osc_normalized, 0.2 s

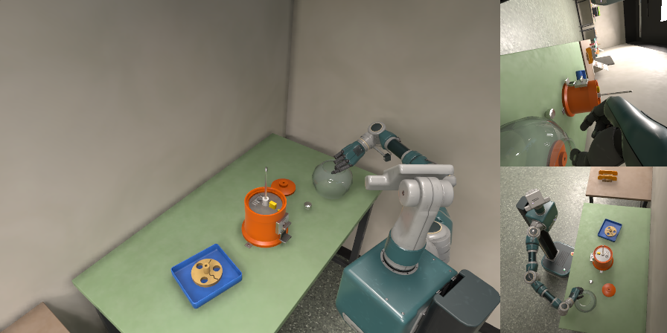R 567 -397 1000, 51 42 -75, -43 88 20, 18, tips 15 24 125, 15 70 126, 7 44 74, -10 41 66, -22 39 59. Base. Camera -162 555 1910, 64 -46 -61, -59 -81 -1

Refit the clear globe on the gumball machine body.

[0.030, 0.035, -0.081, 0.155, 0.081, 0.000, 0.63, 0.000, 0.000, 0.000, 0.000, 0.000, 0.000, 0.000, 0.000, 0.000, 0.000, 0.000, 0.000, 0.000, 0.000, 0.000, 0.000, 0.000, 0.000]
